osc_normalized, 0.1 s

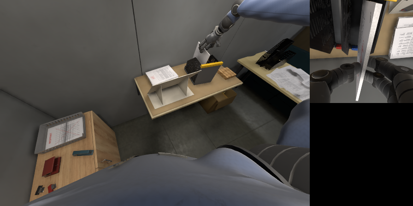R 980 -515 1231, 40 13 -91, -20 98 5, 0, tips 0 -11 174, 15 12 175, -15 11 175. Base. Head -5 56. Camera 129 -16 1729, 55 -4 -83, -9 -100 -1

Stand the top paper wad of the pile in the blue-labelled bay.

[-0.008, 0.037, -0.035, -0.026, -0.001, 0.000, 1.00, 0.000, 0.000, 0.000, 0.000, 0.000, 0.000, 0.000, 0.000, 0.000, 0.000, 0.000, 0.000, 0.000, 0.000]
